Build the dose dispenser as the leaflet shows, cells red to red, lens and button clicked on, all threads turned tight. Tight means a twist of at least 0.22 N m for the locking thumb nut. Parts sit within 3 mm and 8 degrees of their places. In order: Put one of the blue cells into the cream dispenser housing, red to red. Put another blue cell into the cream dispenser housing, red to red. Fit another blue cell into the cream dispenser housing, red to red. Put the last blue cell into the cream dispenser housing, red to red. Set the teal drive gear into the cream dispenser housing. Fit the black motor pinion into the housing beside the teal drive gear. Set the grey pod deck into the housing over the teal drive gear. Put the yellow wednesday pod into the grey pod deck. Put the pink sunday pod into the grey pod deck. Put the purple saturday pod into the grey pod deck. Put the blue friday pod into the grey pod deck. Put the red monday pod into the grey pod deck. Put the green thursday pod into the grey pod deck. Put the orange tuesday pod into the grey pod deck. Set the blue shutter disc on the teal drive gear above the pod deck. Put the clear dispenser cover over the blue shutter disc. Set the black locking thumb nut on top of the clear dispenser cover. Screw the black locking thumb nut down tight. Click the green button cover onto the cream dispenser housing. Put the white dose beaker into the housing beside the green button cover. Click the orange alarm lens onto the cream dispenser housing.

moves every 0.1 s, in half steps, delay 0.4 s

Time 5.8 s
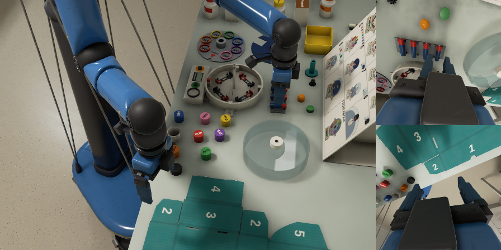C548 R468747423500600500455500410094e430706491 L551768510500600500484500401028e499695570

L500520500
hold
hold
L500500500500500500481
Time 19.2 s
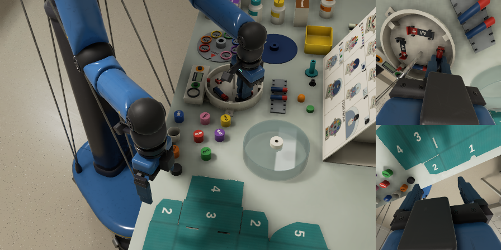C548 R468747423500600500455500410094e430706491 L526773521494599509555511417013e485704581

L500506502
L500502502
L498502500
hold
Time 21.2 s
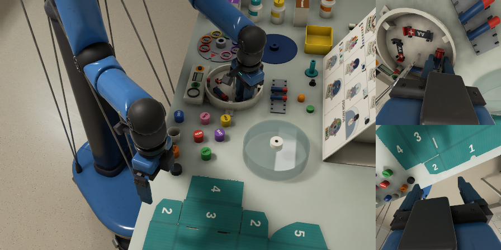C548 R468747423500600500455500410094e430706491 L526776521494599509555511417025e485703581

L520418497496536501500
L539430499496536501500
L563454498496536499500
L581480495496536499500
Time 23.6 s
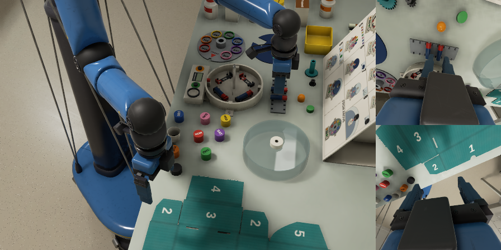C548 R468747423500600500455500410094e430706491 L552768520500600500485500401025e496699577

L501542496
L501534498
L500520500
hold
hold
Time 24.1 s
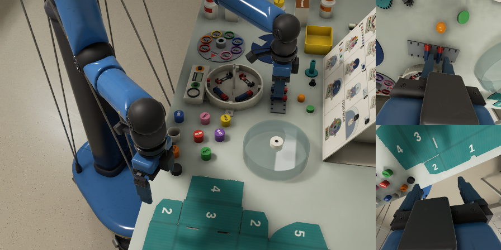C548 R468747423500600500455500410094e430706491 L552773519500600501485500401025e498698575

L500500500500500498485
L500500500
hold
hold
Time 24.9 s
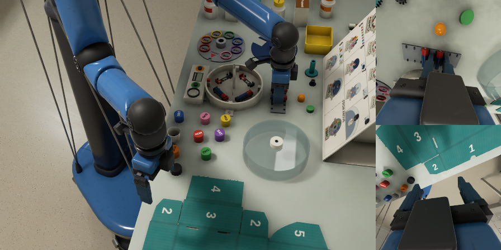C548 R468747423500600500455500410094e430706491 L552777519501600500485500401020e498698575

L500498500500500500495
hold
hold
L500472500
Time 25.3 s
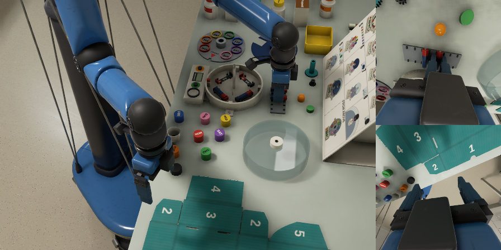C548 R468747423500600500455500410094e430706491 L552777519501600500485500401013e498698575

L500446500500504500500
L498432500498522500500
L499428502498544500500
L495428503500558498500
L489432507500564498500
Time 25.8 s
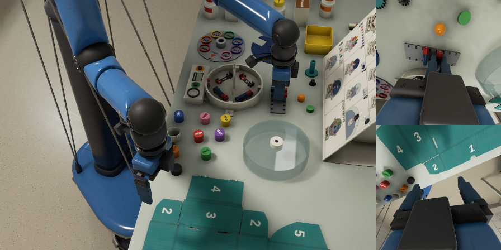C548 R468747423500600500455500410094e430706491 L552771519501600500484500401013e497698576

L473442515500566498500
L456456525500566498500
L446474531500566498500
L441490537500566498500
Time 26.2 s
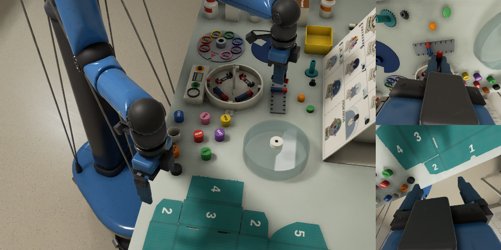C548 R468747423500600500455500410094e430706491 L551755520502600498446499416013e494700579

L439498537499566496500
L438500535501566496500
L439500537501566496500
L439502537499566496500
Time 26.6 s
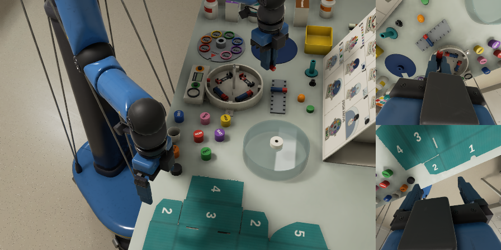C548 R468747423500600500455500410094e430706491 L540749526502600496412500453013e485705587

L438506535501566496500
L442510534501566496500
L448524531501566496500
L457542527501564494500
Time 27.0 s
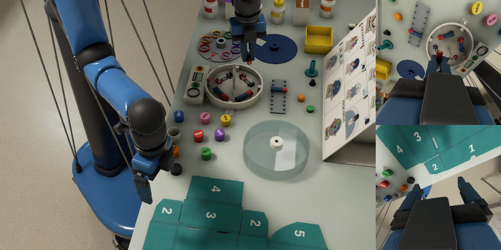C548 R468747423500600500455500410094e430706491 L526749534504600494400504503013e474708598

L473556517501564494500
L487564507501564494500
L496560501501552496500
L500546500501538496500
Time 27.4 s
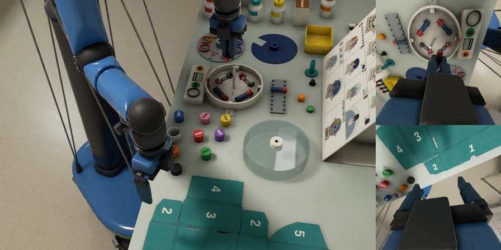C548 R468747423500600500455500410094e430706491 L514754541505600493414508551013e465709609

L500524500500522498500
L500508500
L500500500
hold
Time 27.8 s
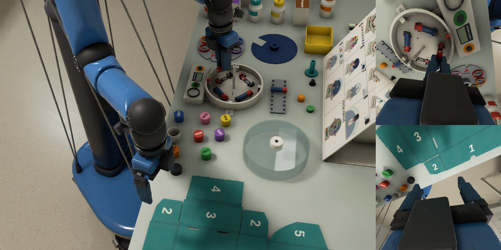C548 R468747423500600500455500410094e430706491 L513767542506600492442510581013e463709612

L500500500
L500512500
L500522500
L500518502500500498500
L500512500
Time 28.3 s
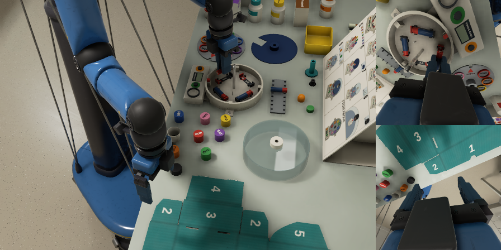C548 R468747423500600500455500410094e430706491 L512768542505599491444510582013e463709613

L498510500
L500508500
L500508500
L500508500
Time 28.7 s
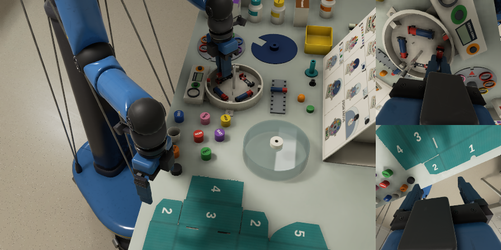C548 R468747423500600500455500410094e430706491 L513772542506599491444511582013e463709613

L500510500
L500510500
L500506500
L500504500
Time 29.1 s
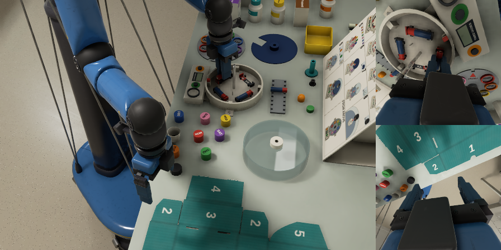C548 R468747423500600500455500410094e430706491 L513774542506599491444511582013e463709613

hold
hold
hold
L499500502500500500512
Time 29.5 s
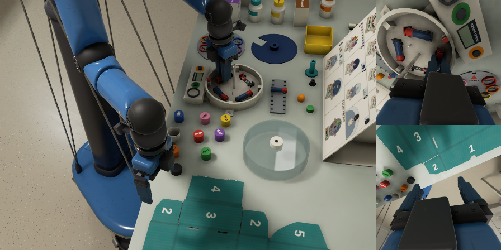C548 R468747423500600500455500410094e430706491 L513776542506599491444511582013e463709612

hold
hold
L500498500
hold
hold
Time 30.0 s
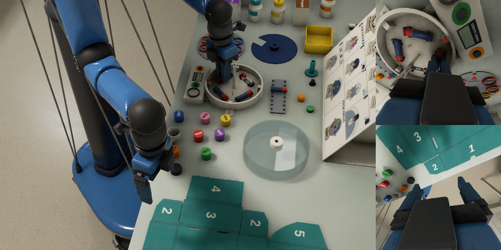C548 R468747423500600500455500410094e430706491 L513776542506599491444511582020e463709613

L500500500
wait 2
L500472500
L500442500500502500507
L500420500502514501500
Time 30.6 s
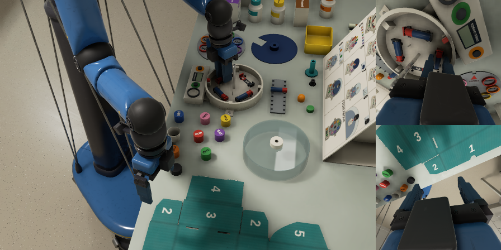C548 R468747423500600500455500410094e430706491 L513776542506599491444511582025e463709612

L506410499506524501500
L529414491506530501500
L555430481504532501500
L578458472504532501500
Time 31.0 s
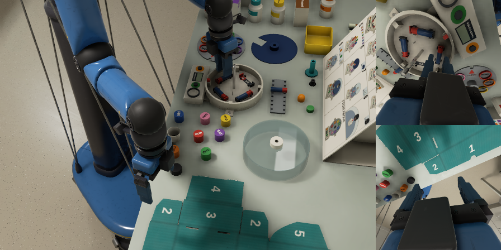C548 R468747423500600500455500410094e430706491 L513765542506599491448510585025e463709613

L593484468506530501500
L597496467506530501500
L595502467504530501500
L591516468504530501500
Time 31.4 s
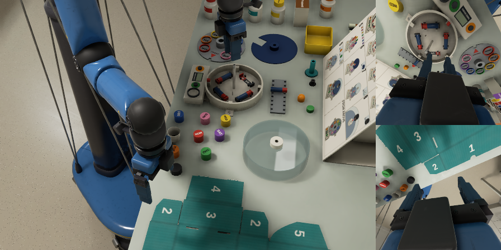C548 R468747423500600500455500410094e430706491 L523750538503600494470507595032e471709602

L581532471504530499500
L557552480502528500500
L529566491502526500500
L510564498502520500500
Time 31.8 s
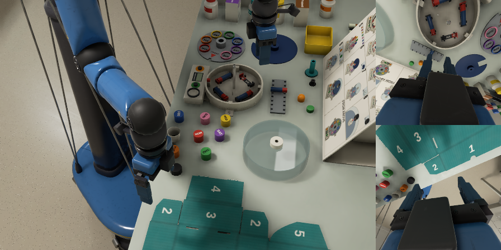C548 R468747423500600500455500410094e430706491 L545751531501600498493502600032e487705587

L500550500502514500500
L496526501
hold
L498502500
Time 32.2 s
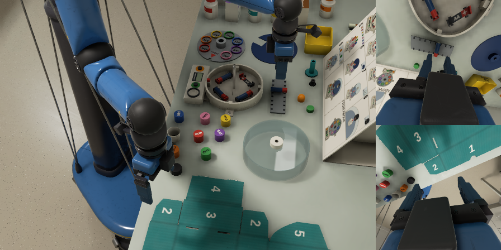C548 R468747423500600500455500410094e430706491 L553764528500600500512500599032e494701582

hold
L500504500
L501520496
L501538494
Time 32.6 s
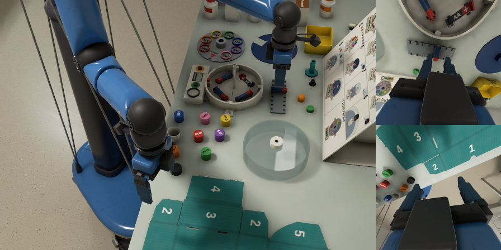C548 R468747423500600500455500410094e430706491 L553768528500600500515500599032e494701582

L499542494
L500536498
L502520500
hold
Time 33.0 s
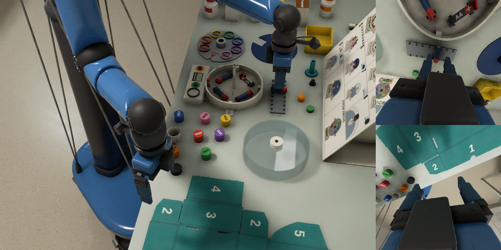C548 R468747423500600500455500410094e430706491 L553772528500600500515500599032e495701581

hold
L498498500500500500478
hold
hold
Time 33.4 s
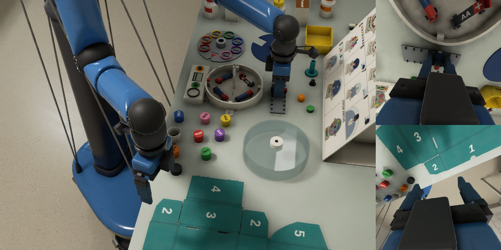C548 R468747423500600500455500410094e430706491 L553777527500600500515500599032e496700580

hold
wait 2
L500500502500500500495
hold
hold
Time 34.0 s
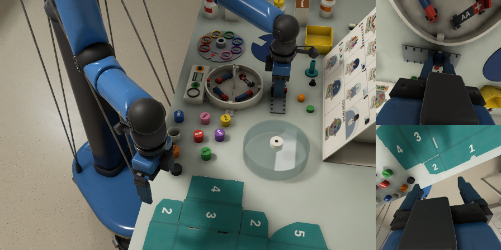C548 R468747423500600500455500410094e430706491 L553777527500600500515500599014e496700580

hold
L500470500
L500442500498494500500
L500434500498474500500
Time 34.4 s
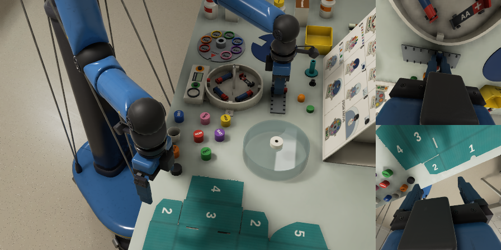C548 R468747423500600500455500410094e430706491 L553777527500600500515500599013e496700580

L498436500500452502500
L496440501501438504500
L494444501499432504500
L487448505499430504500
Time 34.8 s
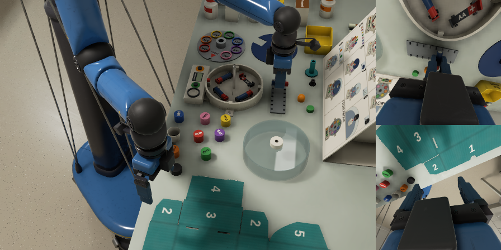C548 R468747423500600500455500410094e430706491 L553767527500600499506501600013e494701582

L476454512501432504500
L463464517501432504500
L454476521501430504500
L450488524501430506500
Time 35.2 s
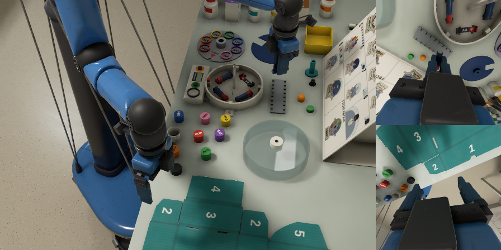C548 R468747423500600500455500410094e430706491 L551755528498600498456501590013e494702583

L450498524501432506500
L452510524501432506500
L454520523501430506500
L461532519501430506500
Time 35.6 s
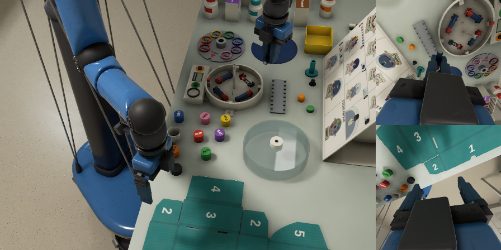C548 R468747423500600500455500410094e430706491 L542749532496600497417498555013e487705588

L470544513503430505500
L483552508503430505500
L493554504503432505500
L498552500501440506500
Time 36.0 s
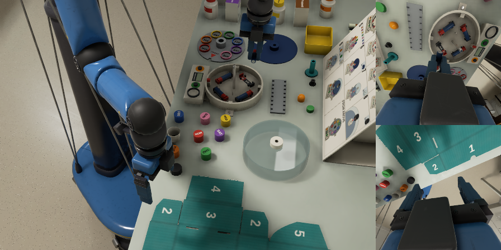C548 R468747423500600500455500410094e430706491 L532753537494600496400494505013e479707595

L500544500501450506500
L500524500501472504500
L500506500500492500500
hold
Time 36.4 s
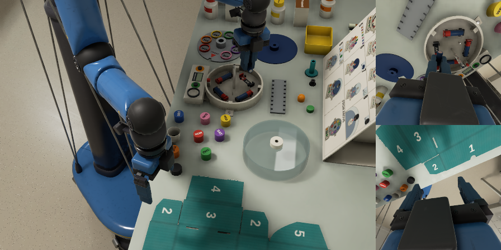C548 R468747423500600500455500410094e430706491 L530765538492600494411490456013e477708597

hold
L500512500
L500522500
L500520498
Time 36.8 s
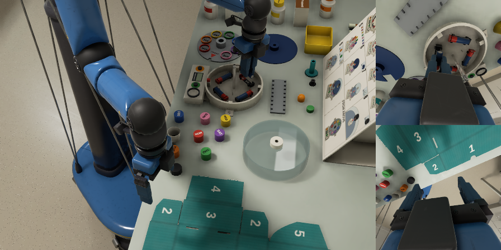C548 R468747423500600500455500410094e430706491 L530768538491599494418489445013e477708597

L500512500
L500510500
L500510500
L500508500
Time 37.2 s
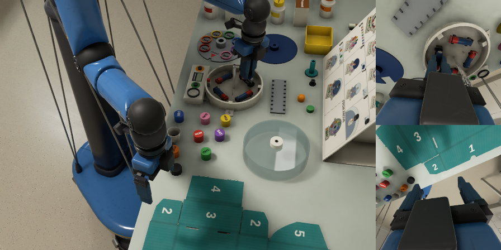C548 R468747423500600500455500410094e430706491 L530772538491599494417489445013e477708597

L500508500
L500508500
L500508500
L500506500
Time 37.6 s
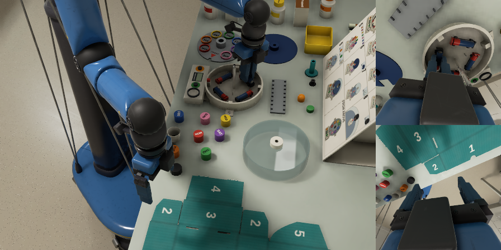C548 R468747423500600500455500410094e430706491 L530774538491599494417489445013e477708597

L500504500
hold
hold
L498500500500498500512
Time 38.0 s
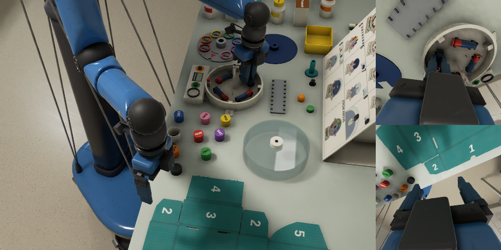C548 R468747423500600500455500410094e430706491 L530776538491599494417489445013e478708597

hold
hold
hold
hold
hold
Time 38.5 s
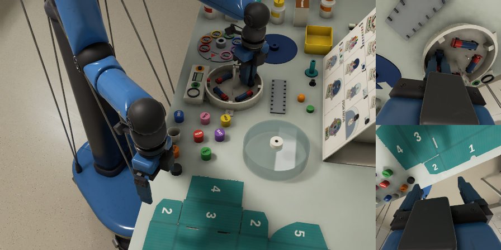C548 R468747423500600500455500410094e430706491 L530776538491599494418489444013e478708597

L500472502
L502442501500500500509
L502418500501500498500
L506406501503498497500
L532414507503496497500
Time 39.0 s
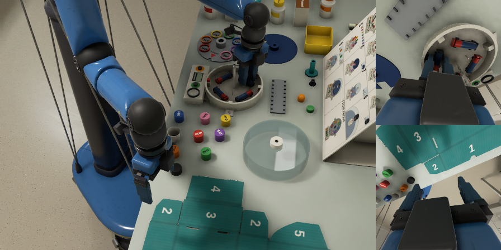C548 R468747423500600500455500410094e430706491 L529776538491599494418489444025e477708597

L562432512503496497500
L586460515503496497500
L599484518503496497500
L603496519503496497500
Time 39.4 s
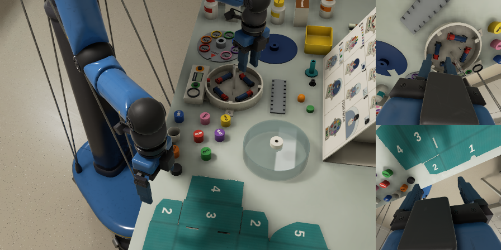C548 R468747423500600500455500410094e430706491 L531757538493600495418492443034e479708596

L605500518503496495500
L603502519503496495500
L599506518503498495500
L584522515503498495500
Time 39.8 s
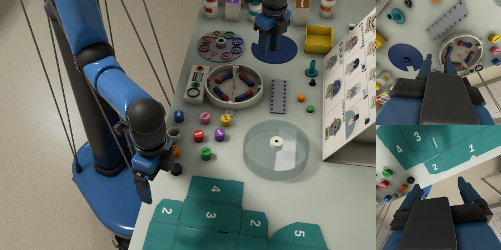C548 R468747423500600500455500410094e430706491 L551750542495600497420494440034e492704590

L566540511501496496500
L541548507
L517544504501498498500
L502526501
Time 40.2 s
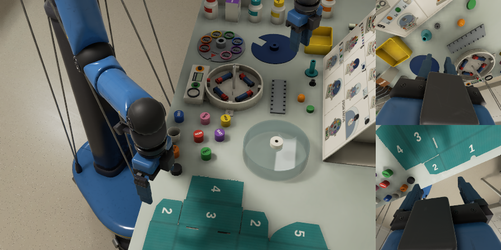C548 R468747423500600500455500410094e430706491 L573751546498600499421498439034e506698585

hold
hold
L500500498
hold
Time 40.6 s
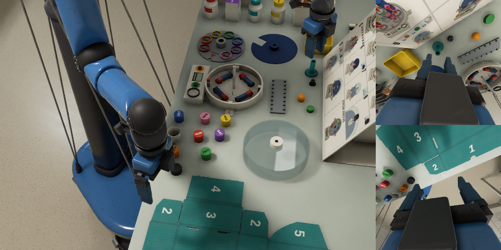C548 R468747423500600500455500410094e430706491 L581761548499600500422499437034e510695584

L502502500
L502518500
L500534500
L498544500
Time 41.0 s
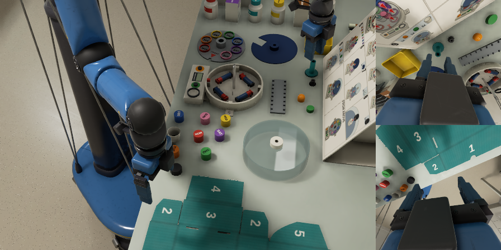C548 R468747423500600500455500410094e430706491 L581761547500600500422500437034e510695584

L500548500
L500542500
L500530500
L500514500
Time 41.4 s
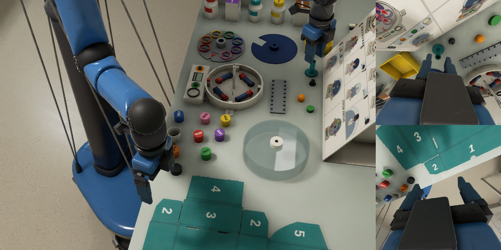C548 R468747423500600500455500410094e430706491 L581766547500600500422500437034e511694584

hold
hold
L499500502500500500477
hold
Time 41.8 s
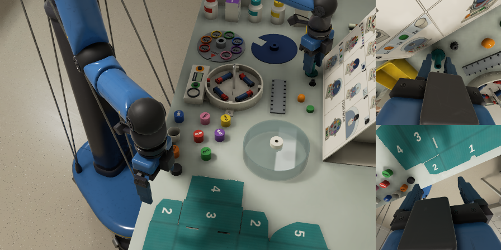C548 R468747423500600500455500410094e430706491 L581775547500600500422500437034e513693583

L500500500
hold
hold
hold
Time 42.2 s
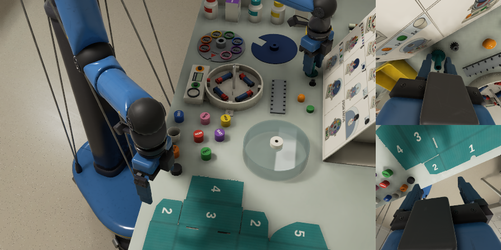C548 R468747423500600500455500410094e430706491 L581775548500600500422500437034e513693583

hold
hold
L500500500500500500494
hold
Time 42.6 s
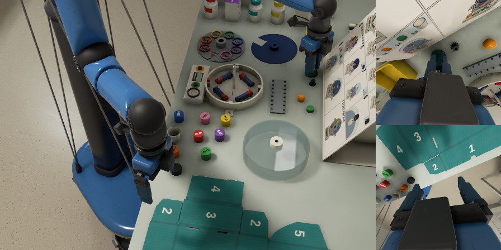C548 R468747423500600500455500410094e430706491 L581775547500600500422500437015e513693583

hold
L500472500
L500442500
L498420500
L496406501500500500500
L483404496
L465412490500498500500
